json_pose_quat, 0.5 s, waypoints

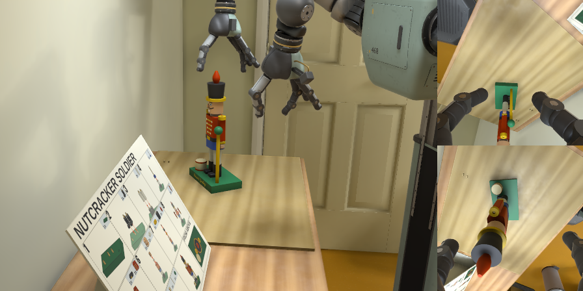R 542 -179 335, 6 12 -99, -97 -21 -8, 120, tips 0 -70 145, 23 102 129, 0 68 147, -23 100 132. L 515 179 300, 6 -24 -97, 98 20 1, 50, tips 0 34 144, 23 -103 129, 0 -33 146, -23 -102 129. Base. Camera 907 1228 590, -23 -92 -32, -97 24 2
{"right": {"position": [0.542, -0.179, 0.335], "rotation": [0.063, -0.778, 0.625, 0.014], "gripper": 0.120, "thumb": [0.000, -0.070, 0.145], "index": [0.023, 0.102, 0.129], "middle": [0.000, 0.068, 0.147], "ring": [-0.023, 0.100, 0.132]}, "left": {"position": [0.515, 0.179, 0.300], "rotation": [0.100, 0.629, 0.767, -0.074], "gripper": 0.050, "thumb": [0.000, 0.034, 0.144], "index": [0.023, -0.103, 0.129], "middle": [0.000, -0.033, 0.146], "ring": [-0.023, -0.102, 0.129]}, "base": [0.000, 0.000, 0.000]}

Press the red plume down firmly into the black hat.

{"right": {"position": [0.574, -0.122, 0.360], "rotation": [0.004, -0.842, 0.539, 0.000], "ring": [-0.023, 0.104, 0.128]}, "left": {"position": [0.515, 0.180, 0.299], "thumb": [0.000, 0.034, 0.145], "index": [0.023, -0.103, 0.128]}}
